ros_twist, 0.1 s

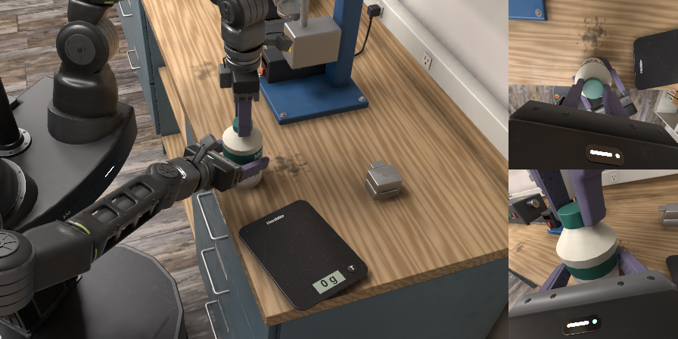R 426 217 63, 19 91 -37, 98 -21 0, 84. L 423 205 158, -1 0 -100, 56 -83 0, 39. Camera 829 -583 919, -30 63 -71, 89 45 2

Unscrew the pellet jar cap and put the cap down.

right_twist: {linear: {x: 0.000, y: 0.000, z: 0.000}, angular: {x: 0.00, y: 0.00, z: 0.00}}
right_gripper: {position: 0.074}
left_twist: {linear: {x: 0.000, y: 0.000, z: 0.000}, angular: {x: 0.00, y: 0.00, z: 0.00}}
left_gripper: {position: 0.029}
